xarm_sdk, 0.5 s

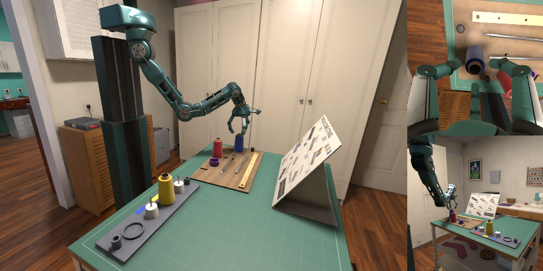R 473 295 131, 0 0 -100, -33 -94 0, 62, tips 0 -39 153, 34 20 153, -34 20 153. Base. Camera 838 -670 452, -50 80 -32, 85 53 0
arm.set_servo_cartesian([473.2, 295.3, 131.1, -180.0, 0.0, -19.2])
arm.set_gripper_position(354)
arm.move_thumb(0.0, -39.1, 152.6)
arm.move_index(33.8, 19.5, 152.7)
arm.move_middle(-33.9, 19.6, 152.8)
base.move(0.0, 0.0, 0.0)

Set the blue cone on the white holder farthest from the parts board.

arm.set_servo_cartesian([473.2, 295.8, 83.5, -179.9, -0.1, -19.2])
arm.set_gripper_position(355)
arm.move_thumb(0.0, -38.5, 152.7)
arm.move_index(33.8, 19.9, 152.7)
arm.move_middle(-34.3, 19.2, 152.8)
